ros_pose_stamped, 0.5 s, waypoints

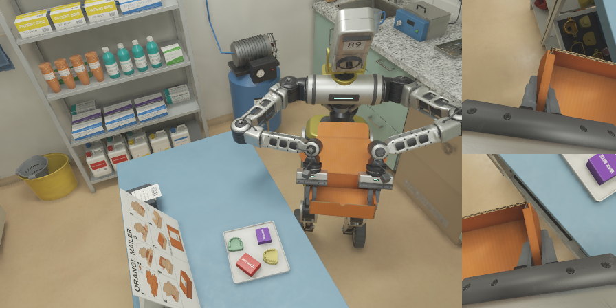R 481 -113 82, 47 0 -89, -1 -100 0, 9. L 482 108 83, 47 -1 -88, -1 -100 1, 9. Base. Camera 1412 -115 1165, -72 -21 -66, -19 98 -11
right_pose: {position: {x: 0.4807, y: -0.1127, z: 0.0825}, orientation: {x: 0.971, y: -0.002, z: 0.240, w: 0.002}}
right_gripper: {position: 0.0093}
left_pose: {position: {x: 0.4821, y: 0.1076, z: 0.0830}, orientation: {x: 0.971, y: -0.002, z: 0.240, w: 0.004}}
left_gripper: {position: 0.0090}
base: {forward: 0.0000, left: 0.0000, turn_left: 0.000}

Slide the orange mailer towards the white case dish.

right_pose: {position: {x: 0.4799, y: -0.1115, z: 0.0834}, orientation: {x: 0.971, y: -0.001, z: 0.240, w: 0.001}}
right_gripper: {position: 0.0074}
left_pose: {position: {x: 0.4813, y: 0.1079, z: 0.0840}, orientation: {x: 0.971, y: -0.002, z: 0.241, w: 0.003}}
left_gripper: {position: 0.0063}
base: {forward: 0.0650, left: -0.0052, turn_left: -0.157}
